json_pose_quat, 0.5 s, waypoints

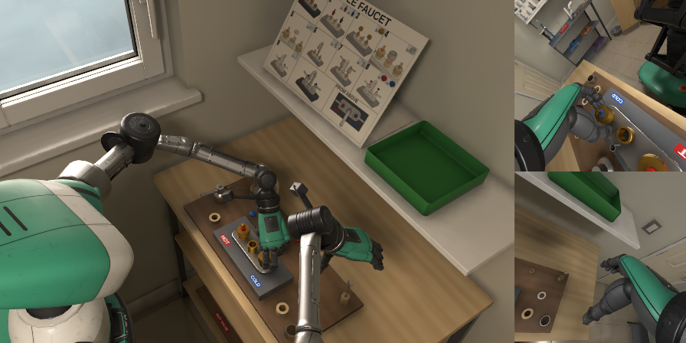R 570 28 328, 0 0 -100, 100 0 0, 96, tips 15 -12 123, 21 106 124, 4 106 125, -13 107 122, -28 104 102. L 473 242 91, -2 1 -100, 8 100 1, 42, tips 16 -18 125, 24 -75 126, 6 -75 125, -10 -42 59, -22 -41 54. Base. Camera 195 -479 1237, 22 65 -73, 95 -31 2
{"right": {"position": [0.570, 0.028, 0.328], "rotation": [0.002, -0.706, -0.708, -0.001], "gripper": 0.096, "thumb": [0.015, -0.012, 0.123], "index": [0.021, 0.106, 0.124], "middle": [0.004, 0.106, 0.125], "ring": [-0.013, 0.107, 0.122], "little": [-0.028, 0.104, 0.102]}, "left": {"position": [0.473, 0.242, 0.091], "rotation": [0.008, -0.042, -0.999, -0.003], "gripper": 0.042, "thumb": [0.016, -0.018, 0.125], "index": [0.024, -0.075, 0.126], "middle": [0.006, -0.075, 0.125], "ring": [-0.010, -0.042, 0.059], "little": [-0.022, -0.041, 0.054]}, "base": [0.000, 0.000, 0.000]}

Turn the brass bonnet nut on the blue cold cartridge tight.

{"right": {"position": [0.570, 0.027, 0.327]}, "left": {"position": [0.471, 0.243, 0.091], "rotation": [0.004, 0.367, -0.930, 0.000], "gripper": 0.041, "index": [0.023, -0.075, 0.126], "ring": [-0.010, -0.041, 0.063], "little": [-0.022, -0.040, 0.058]}}
